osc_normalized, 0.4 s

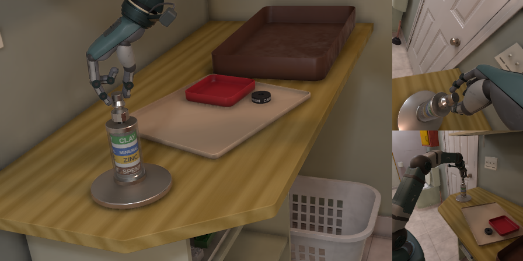R 722 220 193, 0 0 -100, 96 30 0, 7, tips 3 31 125, 27 61 125, 6 44 77. Base. Camera 374 1159 565, 20 -89 -42, -98 -17 -10

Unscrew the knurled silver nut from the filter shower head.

[0.000, 0.000, 0.000, 0.000, 0.000, 0.000, 1.00, 0.049, 0.066, -0.010, -0.032, -0.065, -0.014, 0.000, 0.000, 0.000, 0.000, 0.000, 0.000]
